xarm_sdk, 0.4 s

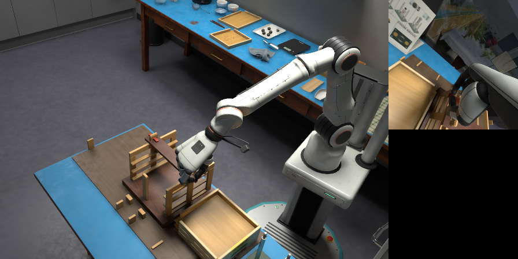R 577 -299 251, -12 -13 -98, 96 -25 -8, 0, tips 24 51 155, 27 78 157, 9 61 92, -14 57 83, -29 57 76. Base. Camera 1330 203 1255, -63 -43 -65, -61 79 7
arm.set_servo_cartesian([577.4, -298.8, 250.7, -175.1, 9.1, 76.2])
arm.set_gripper_position(0)
arm.move_thumb(24.4, 50.7, 155.1)
arm.move_index(26.8, 77.7, 157.4)
arm.move_middle(9.2, 61.5, 92.2)
arm.move_ring(-13.7, 57.2, 83.4)
arm.move_little(-28.9, 56.5, 75.7)
base.move(0.0, 0.0, 0.0)

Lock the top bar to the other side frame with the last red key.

arm.set_servo_cartesian([537.8, -288.9, 217.6, -174.0, 8.6, 75.9])
arm.move_thumb(25.3, 56.3, 152.8)
arm.move_index(27.5, 72.7, 154.9)
arm.move_ring(-13.8, 58.0, 83.2)
arm.move_little(-27.9, 56.6, 76.6)
base.move(0.0, -0.1, 0.0)
